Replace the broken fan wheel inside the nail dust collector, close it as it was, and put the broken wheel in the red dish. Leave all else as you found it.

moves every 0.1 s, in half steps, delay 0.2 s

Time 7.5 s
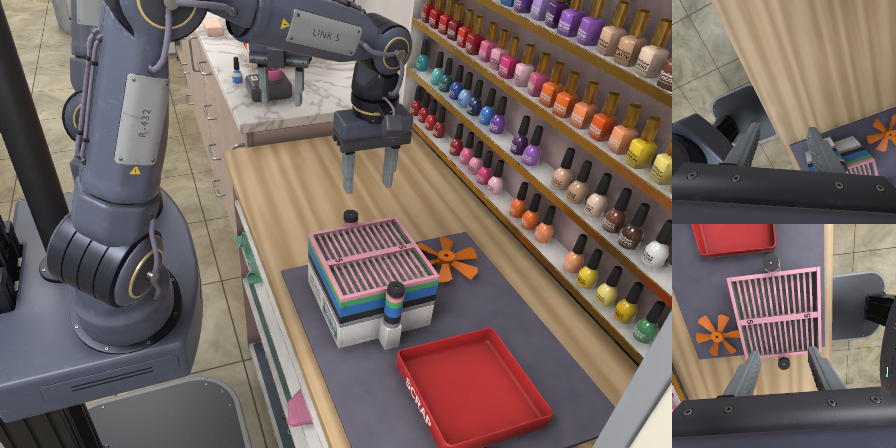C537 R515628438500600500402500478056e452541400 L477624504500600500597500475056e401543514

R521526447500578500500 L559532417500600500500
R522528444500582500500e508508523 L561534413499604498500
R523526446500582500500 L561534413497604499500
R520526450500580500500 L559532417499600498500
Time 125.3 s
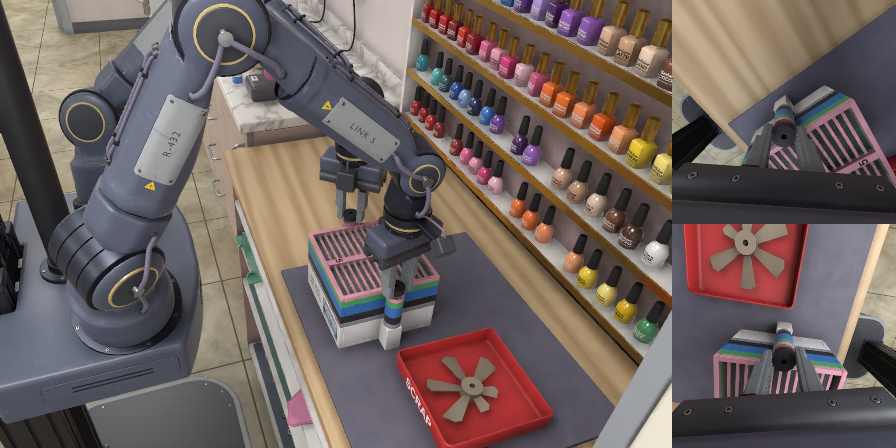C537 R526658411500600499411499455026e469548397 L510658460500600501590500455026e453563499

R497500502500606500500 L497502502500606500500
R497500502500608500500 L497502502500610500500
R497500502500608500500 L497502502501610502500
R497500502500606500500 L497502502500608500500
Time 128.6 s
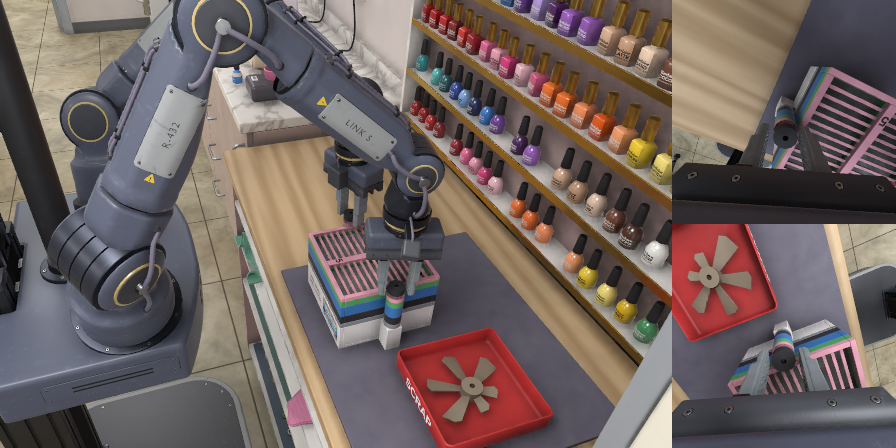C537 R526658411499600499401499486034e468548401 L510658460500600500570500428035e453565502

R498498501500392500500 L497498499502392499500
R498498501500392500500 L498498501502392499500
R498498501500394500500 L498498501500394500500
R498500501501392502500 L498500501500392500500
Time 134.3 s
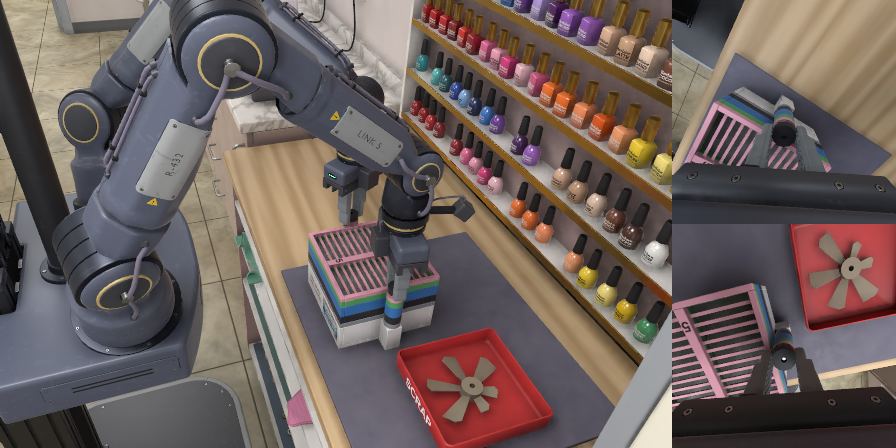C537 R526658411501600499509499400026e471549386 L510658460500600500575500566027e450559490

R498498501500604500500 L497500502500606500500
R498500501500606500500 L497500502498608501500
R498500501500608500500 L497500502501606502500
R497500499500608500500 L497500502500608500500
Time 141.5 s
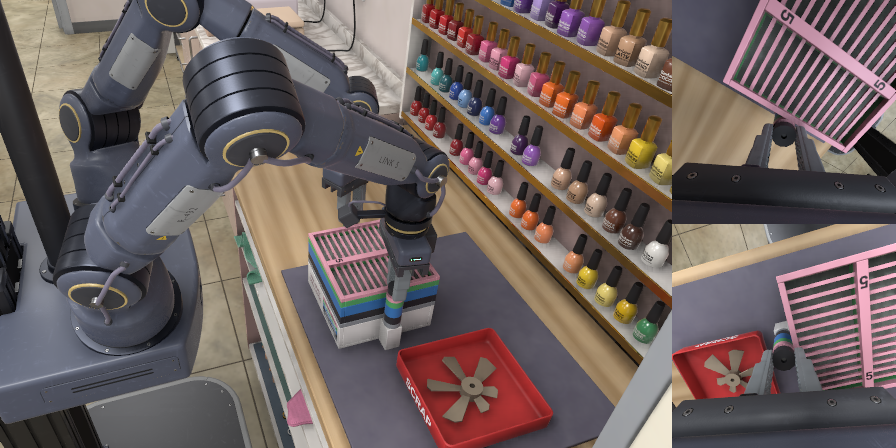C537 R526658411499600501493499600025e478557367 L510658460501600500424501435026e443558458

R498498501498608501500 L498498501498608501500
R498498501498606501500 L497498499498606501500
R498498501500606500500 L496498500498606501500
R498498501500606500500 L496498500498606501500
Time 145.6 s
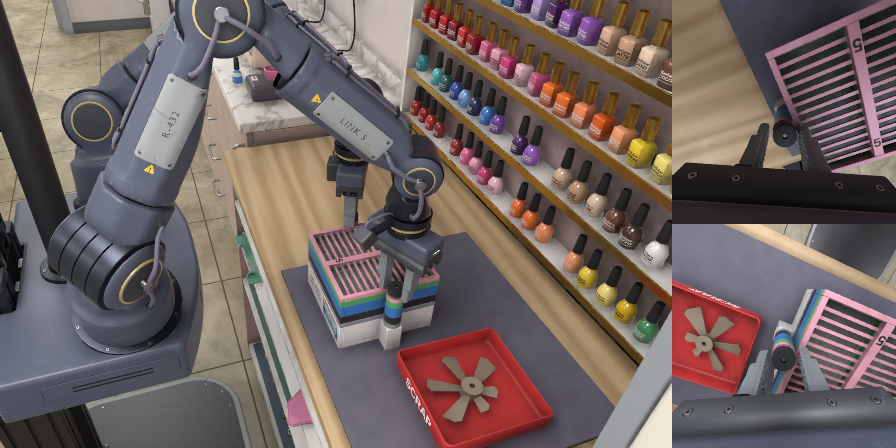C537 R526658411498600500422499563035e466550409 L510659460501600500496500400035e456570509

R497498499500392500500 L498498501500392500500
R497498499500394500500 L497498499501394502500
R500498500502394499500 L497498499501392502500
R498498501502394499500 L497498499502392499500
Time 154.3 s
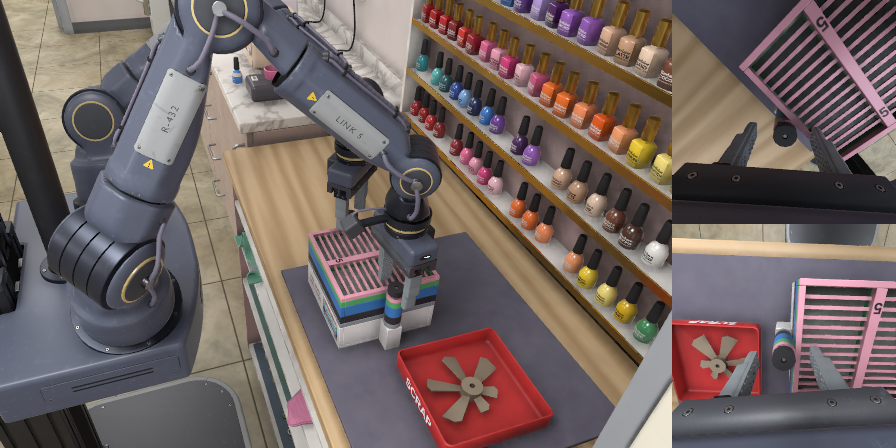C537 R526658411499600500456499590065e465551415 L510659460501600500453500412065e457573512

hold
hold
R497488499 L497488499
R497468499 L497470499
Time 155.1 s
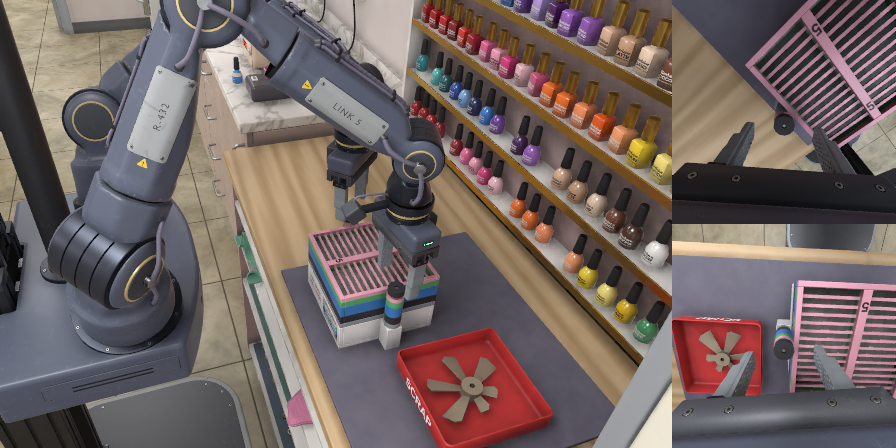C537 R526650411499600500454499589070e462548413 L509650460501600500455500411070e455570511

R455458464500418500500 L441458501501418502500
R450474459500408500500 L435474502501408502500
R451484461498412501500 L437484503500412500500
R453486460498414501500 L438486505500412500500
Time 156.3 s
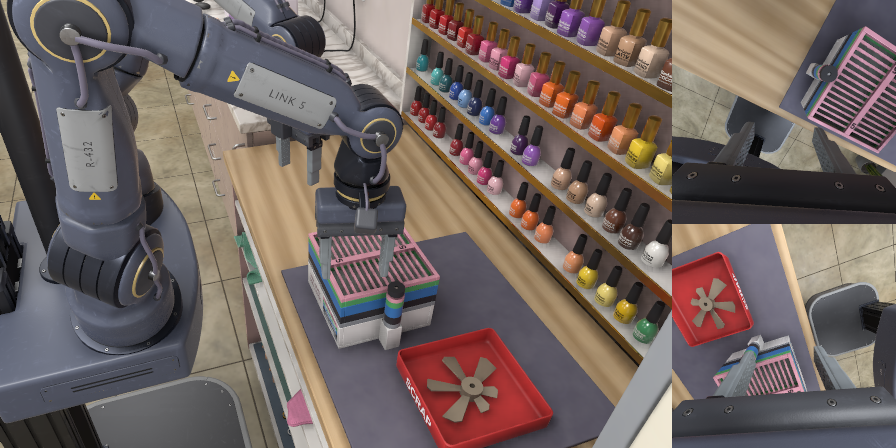C537 R508635396499600499400499491070e442539376 L485635461501600501567500426070e430549509

hold
hold
hold
hold
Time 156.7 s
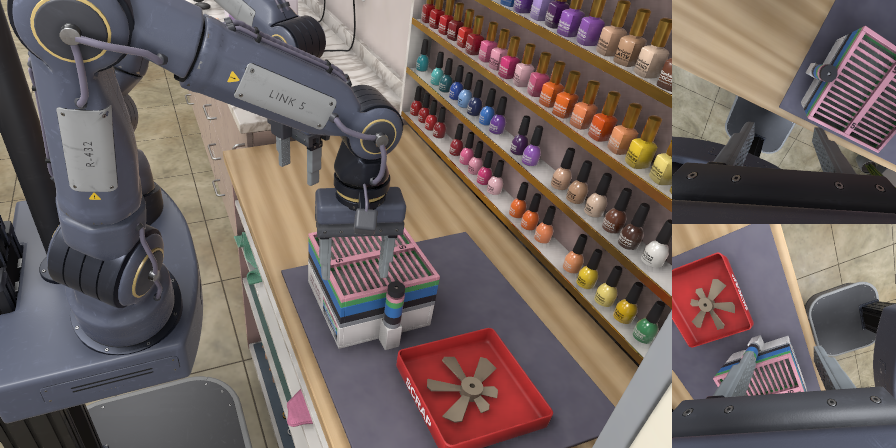C537 R508635396499600499400499491070e442539376 L485635461501600501567500425070e430549509

hold
hold
hold
hold
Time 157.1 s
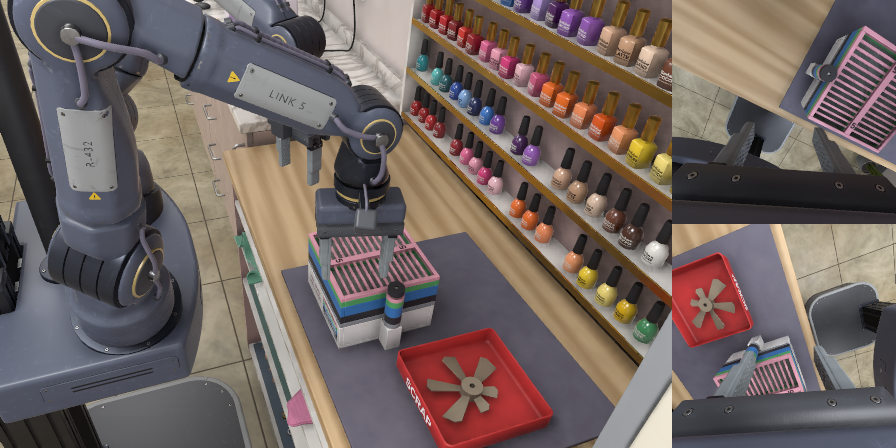C537 R508635396499600499400499491070e442539376 L486635461501600501566500425070e430549509

done
